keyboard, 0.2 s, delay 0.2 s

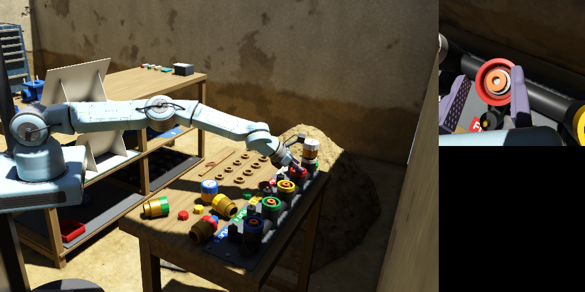R 289 568 1093, 79 61 3, 4 0 -100, 50. Base. Camera 674, 1 41 91, 100 -3 0

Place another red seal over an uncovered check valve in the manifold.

> a13 r13 w7 e1
